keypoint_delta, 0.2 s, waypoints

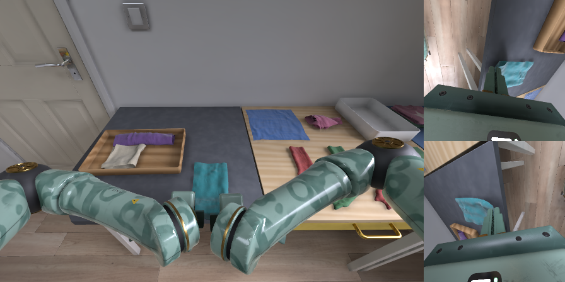R 41 446 204, -1 85 53, 2 53 -85, 2. L -62 449 207, 0 86 51, 0 -51 86, 2. Base. Head 0 42. Camera 501, 0 67 74, 100 0 0

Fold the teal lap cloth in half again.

R500461505500510486500504493 L500462506500509484500503491 B500500500 E496502
